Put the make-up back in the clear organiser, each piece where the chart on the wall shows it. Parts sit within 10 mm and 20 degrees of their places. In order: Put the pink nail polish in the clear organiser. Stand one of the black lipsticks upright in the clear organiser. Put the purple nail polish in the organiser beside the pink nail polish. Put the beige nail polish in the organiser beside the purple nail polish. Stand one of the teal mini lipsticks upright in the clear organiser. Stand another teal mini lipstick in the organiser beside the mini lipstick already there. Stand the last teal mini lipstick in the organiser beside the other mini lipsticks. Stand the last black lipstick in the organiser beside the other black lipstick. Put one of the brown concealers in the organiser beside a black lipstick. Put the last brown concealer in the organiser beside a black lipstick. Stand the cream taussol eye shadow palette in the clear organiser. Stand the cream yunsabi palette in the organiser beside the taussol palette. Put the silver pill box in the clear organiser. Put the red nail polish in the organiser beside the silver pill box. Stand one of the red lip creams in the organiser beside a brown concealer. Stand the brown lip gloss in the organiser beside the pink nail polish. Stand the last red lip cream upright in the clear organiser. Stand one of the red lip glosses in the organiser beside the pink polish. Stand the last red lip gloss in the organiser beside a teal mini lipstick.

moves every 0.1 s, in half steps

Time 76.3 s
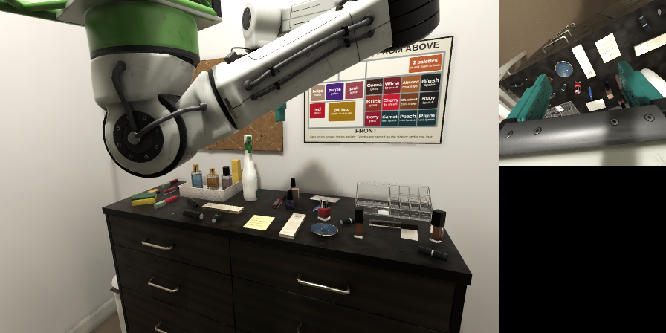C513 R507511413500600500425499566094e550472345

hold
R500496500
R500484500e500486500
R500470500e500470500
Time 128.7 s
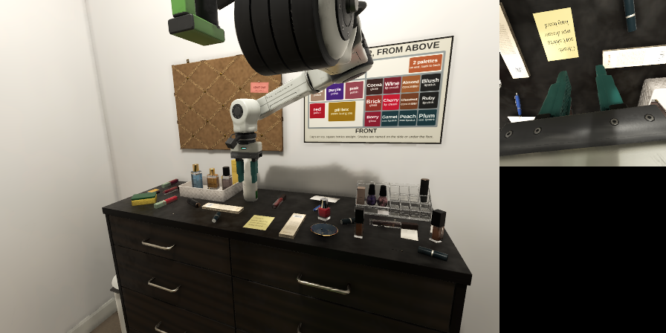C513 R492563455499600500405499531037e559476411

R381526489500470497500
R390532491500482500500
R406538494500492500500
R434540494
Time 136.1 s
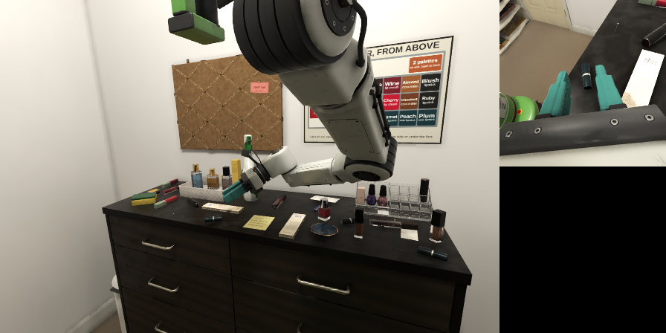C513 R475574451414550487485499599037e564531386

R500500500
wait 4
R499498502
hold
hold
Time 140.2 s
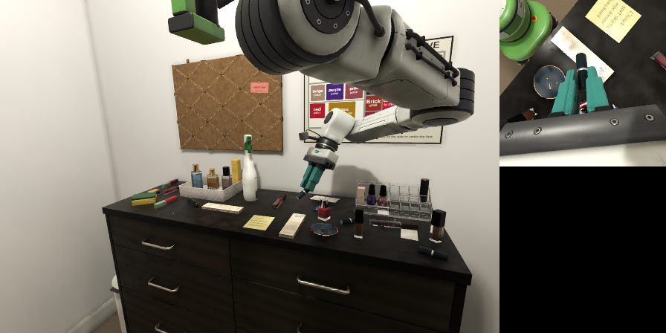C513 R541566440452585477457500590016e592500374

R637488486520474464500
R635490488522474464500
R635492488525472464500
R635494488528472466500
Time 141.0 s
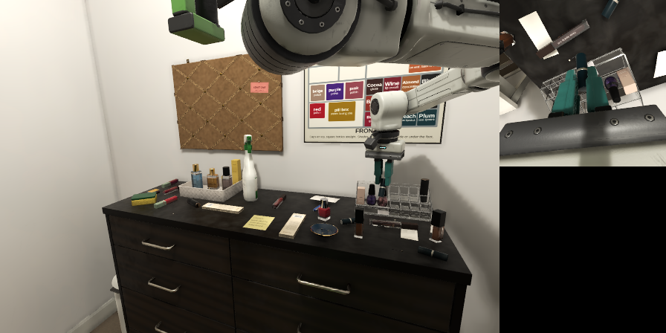C513 R602563435508599510423499564016e604483350

R630504494537472471500
R619512495536474476500
R602518497535476480500
R571526497527482486500
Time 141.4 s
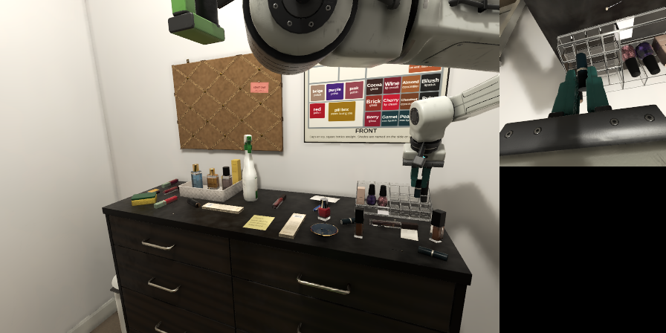C513 R627566434520590538412500547016e605489333

R541528498516490493500
R517520501
R504508501501500498500
hold
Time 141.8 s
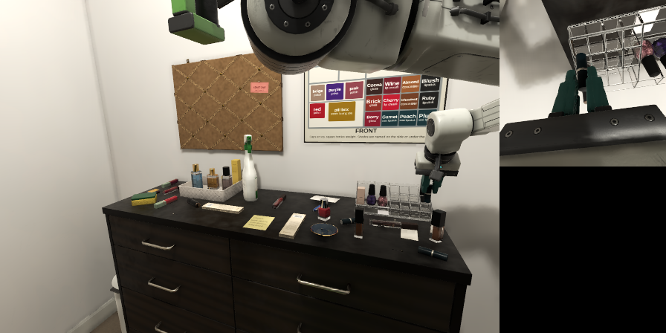C513 R633570434521587545410500543016e605494330

hold
hold
R500508500
R499520502
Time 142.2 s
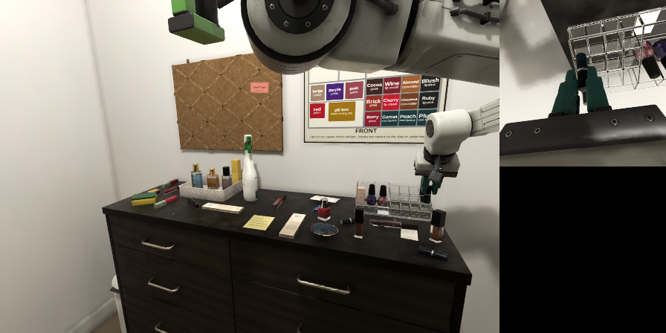C513 R633571434522587545410500543016e605495330

R499534502
R501538498
R504540498
R504538498
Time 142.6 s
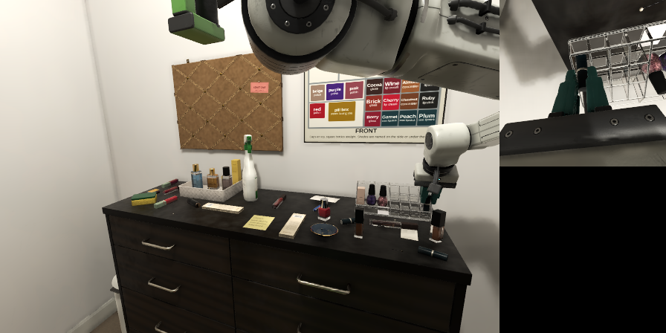C513 R633578434522587545410500543016e604499332

R501526498
R500514500
R500508500
R500506500502500501518
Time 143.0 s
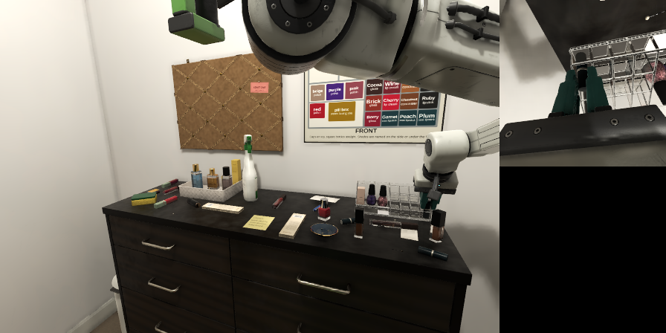C513 R634583434522587545410500543016e603502332

hold
hold
hold
hold
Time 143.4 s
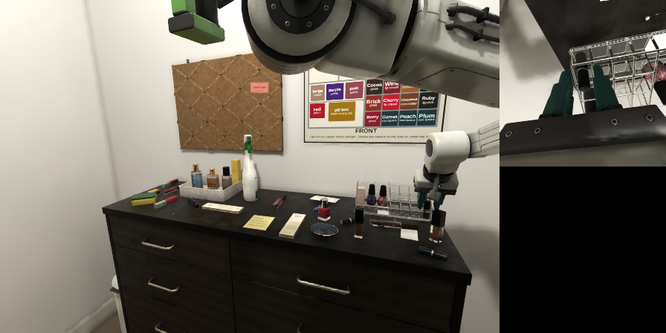C513 R634583434521586546410499543031e603503332

hold
hold
hold
R498474499
R497450500499500502500
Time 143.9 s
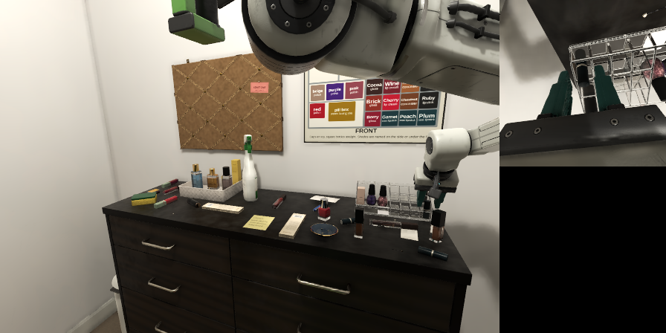C513 R634581434521586546410499543034e603501332

R490436499493506505500
R480438499485514508503
R460448498470526517500
R440462497457536529500
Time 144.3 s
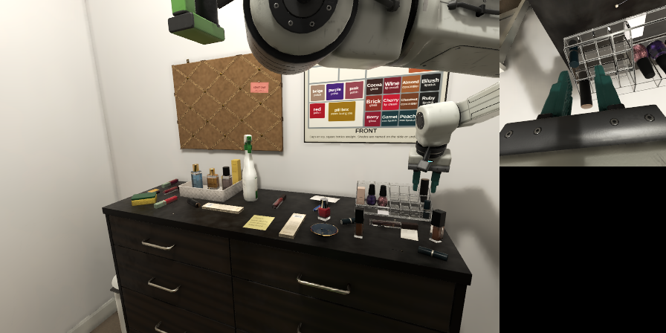C513 R627568434518594529417499555034e605490336

R424476497449544539500
R416486497450548544500
R409496500453548550500
R408502501457548555500
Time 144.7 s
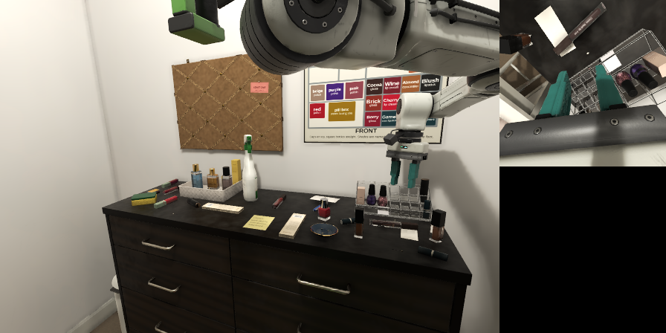C513 R610565433488599493441499581037e602487356

R405508504461548559500
R405512507468548560500
R410518508477544559500
R418524507482540553500
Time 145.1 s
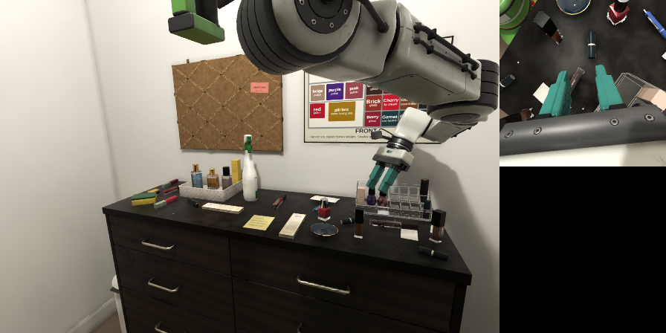C513 R590568434444581484472499596037e595500368

R438528505488530539500
R458528504495518525500
R480518502498508512500
hold
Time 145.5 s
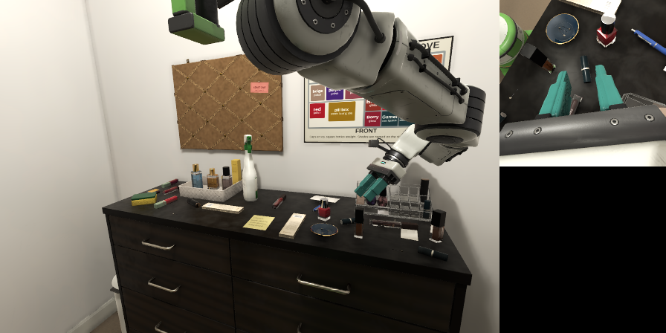C513 R583573435430570488484500599037e591510369

R500500500
hold
hold
R491524498501500498500
R483552496
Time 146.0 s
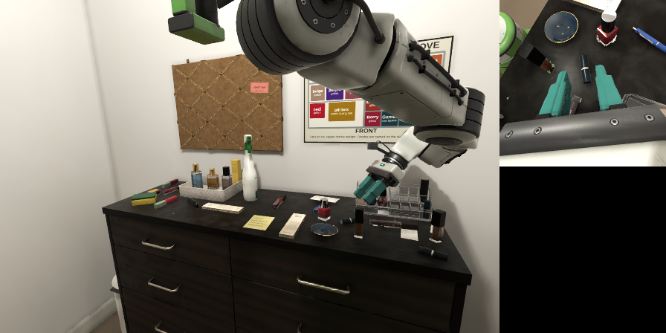C513 R582576435430571488483500599037e591511369

R477568496
R477568499500498500493
R481558497
R487540497501500498493
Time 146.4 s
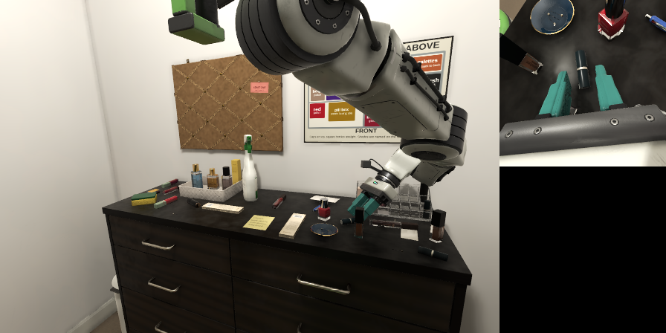C513 R577590434430571488483500598037e586518371

R494520498
hold
hold
hold
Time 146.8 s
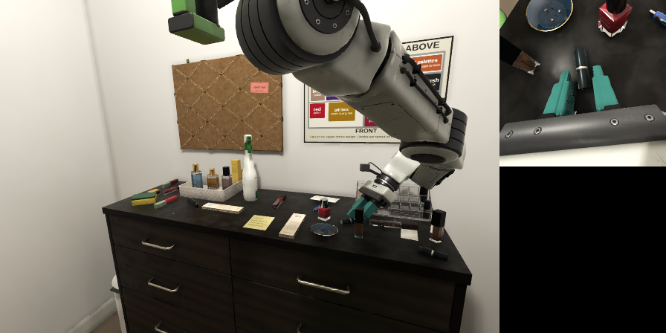C513 R577591434431571488483500599030e586519371

R500498500500500500493
hold
R500500500500500500493
hold
R498500499500500500493
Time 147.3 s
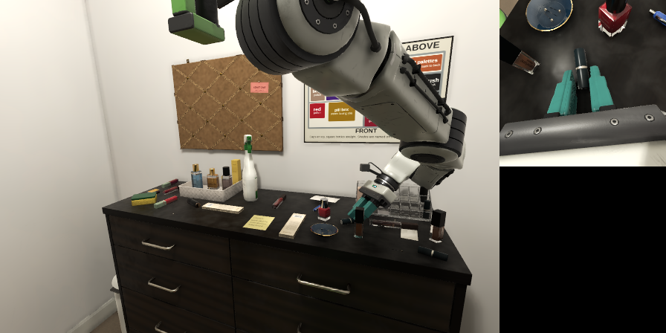C513 R577591434431571488483500599023e586519371

hold
hold
hold
R500498500500500500493
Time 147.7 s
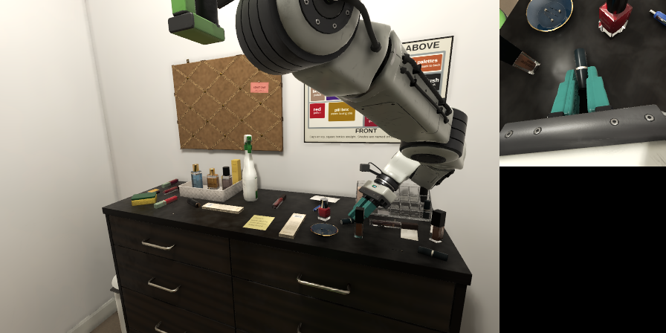C513 R577591434431571488483500599016e586519371

hold
R500498500500500500493
hold
R500500500
hold
R500486500500498497500
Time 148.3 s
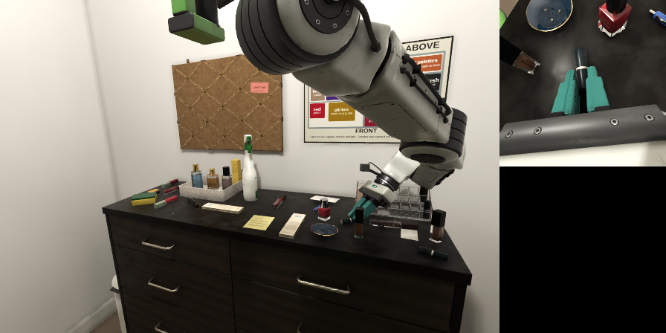C513 R577591434431571488483500599016e586519371

R503464500502494491500
R513446497506486477500
R529438496512472455500
R544438498519462440500
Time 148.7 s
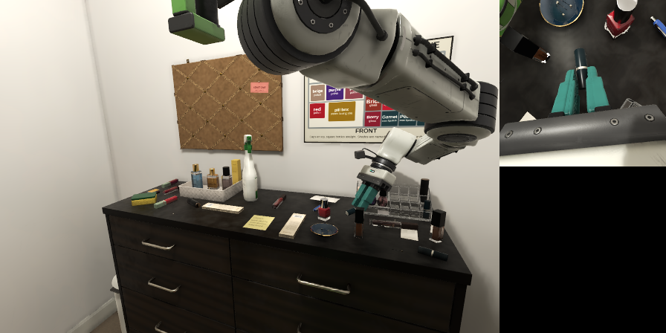C513 R581580434452586485468499595016e593509366

R557444498526458435500
R567448501531458435500
R576450503537458437500
R581454506542456441500
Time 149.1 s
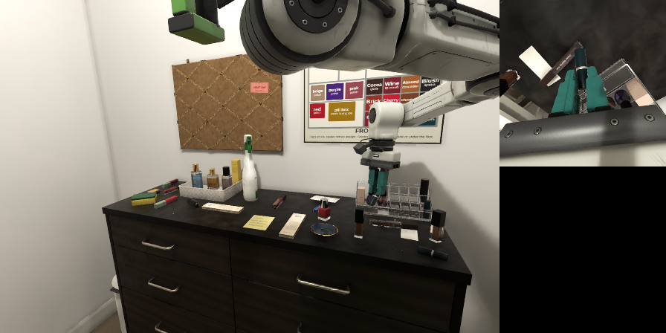C513 R596569435500600501440499580016e602489357

R586458507546456445500
R592464509551456449500
R598470511555458452500
R594488509552462460500
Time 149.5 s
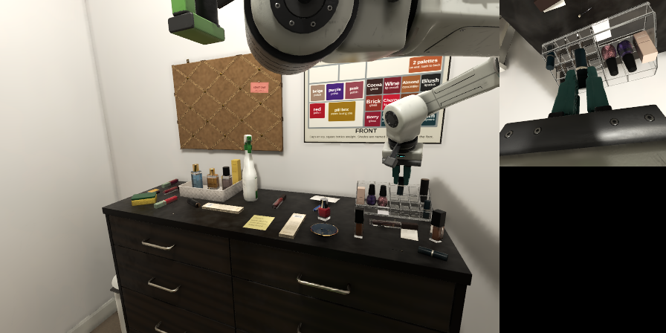C513 R616562437528586543418499557016e606481338

R583510507547466469500
R563528506535476480500
R537538502520488488500e493554471
R516532500508496496500e495538488
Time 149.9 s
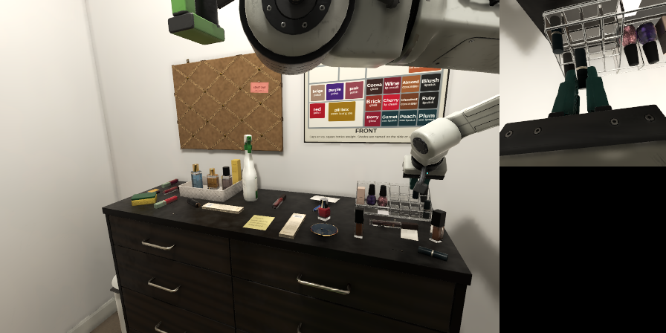C513 R626567438531571563410500544016e605490325

R504516498
R501504498500500500500
R500500500
hold
R500500500
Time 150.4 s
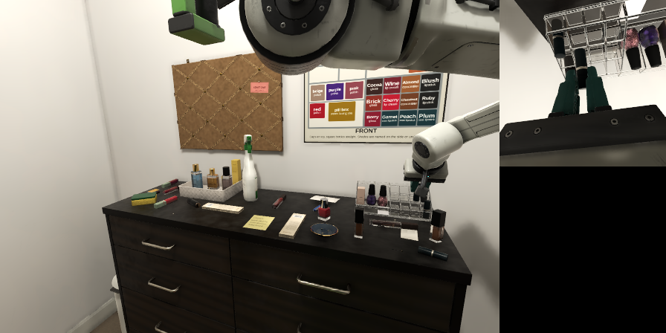C513 R627569438531570564410500543016e605492325

R500510500
R500522500500502500500
R500534500
R500540500
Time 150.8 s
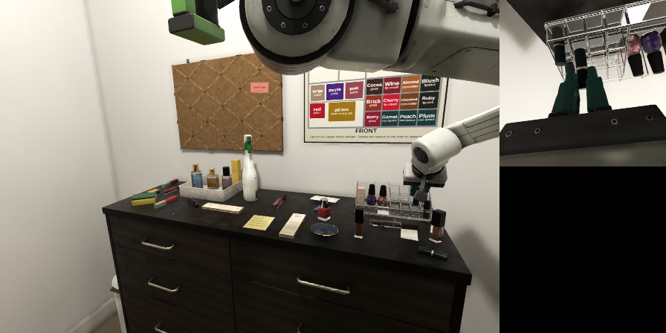C513 R627573438531570564410500544016e604496326

R500540500
R498538499
R498526499
R500516500
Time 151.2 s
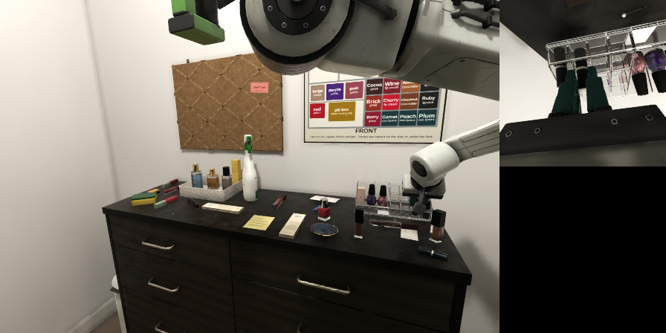C513 R627581438531570564410500544016e603501327

R500508500
R500506500500500500510
R501502498500500500505
hold
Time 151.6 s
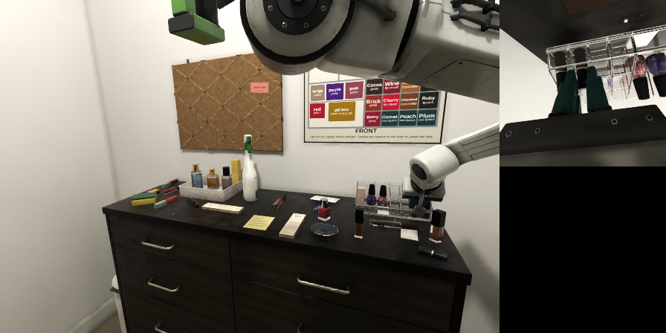C513 R627583438531570564410500544016e603501327

hold
hold
hold
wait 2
R490482484
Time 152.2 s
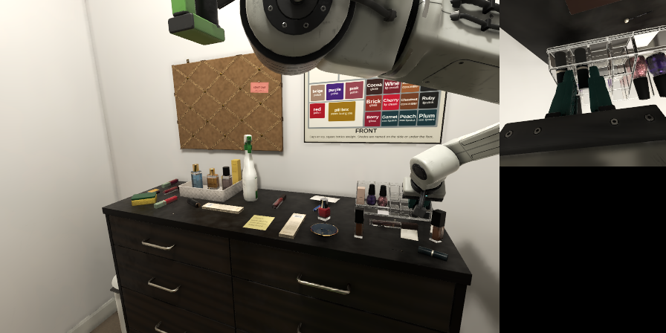C513 R627583438531570564410500544021e603501327

R481462466499502502516
R477450452491510505500
R475450445481522510500
R474454431468540523500e508452491
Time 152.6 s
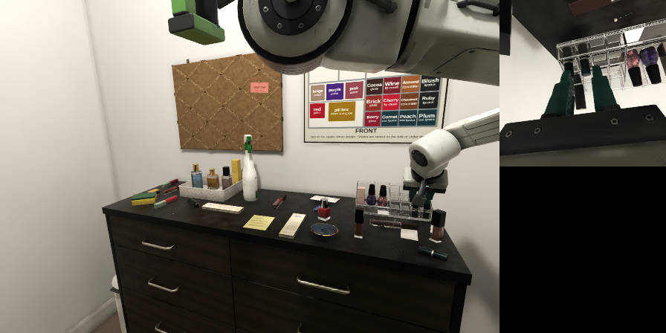C513 R623574428533575557414500551032e604495319

R474456419458556535500e509444511
R477462413456562544500e509446518
R480468415459564546500e505464512
R483476418465564551500e502484504
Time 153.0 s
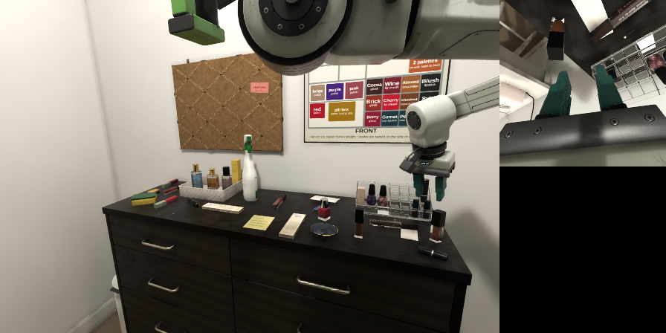C513 R619566411524595518443499582037e605485321

R483480421471564557500e500500494
R486484423478564560500e497518482
R485486427484564562500e491534464
R487490432493564565500e486548452
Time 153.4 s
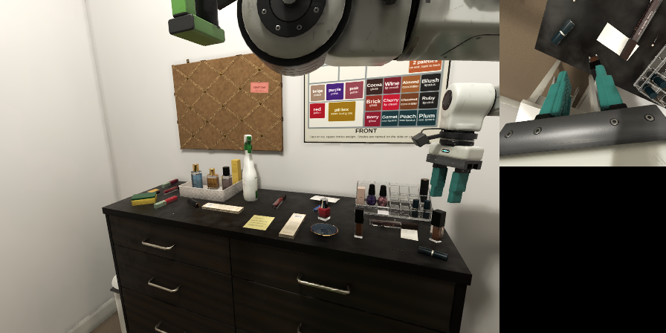C513 R615562394485599499487499599037e605488316

R489494439500562562500
R492498441508562562500
R494502445515562560500
R497512451521562556500
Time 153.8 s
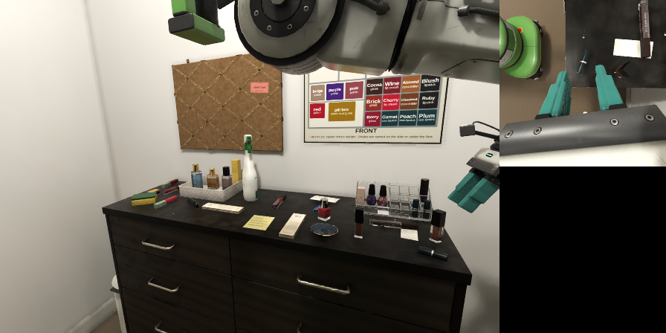C513 R614561382446582520533499594037e599502303

R497520461526560553500
R495534475528552544500
R492546488524542533500
R490550502516526518500
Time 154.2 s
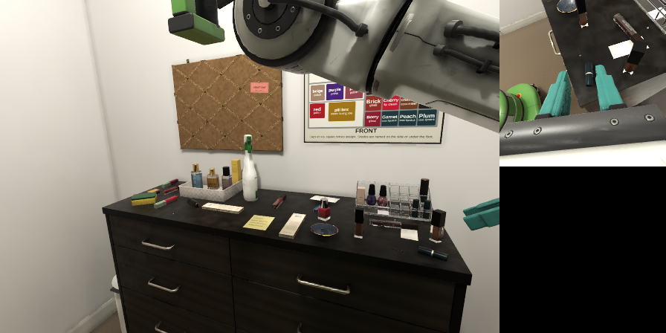C513 R613568376437555556567500575037e586521292

R489544509509514508500
R492526509
hold
hold
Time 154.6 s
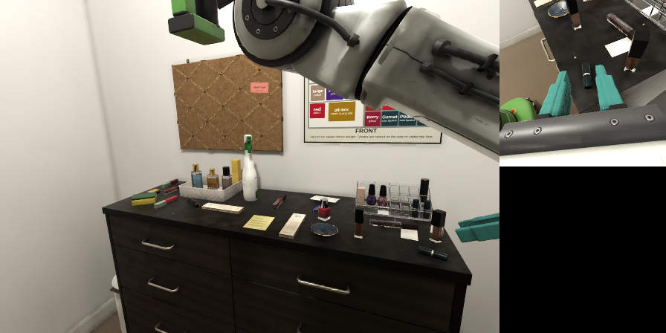C513 R611574377439550562571500570037e583527292

hold
R492522509499500502500
R486546517
R479562522500502500500
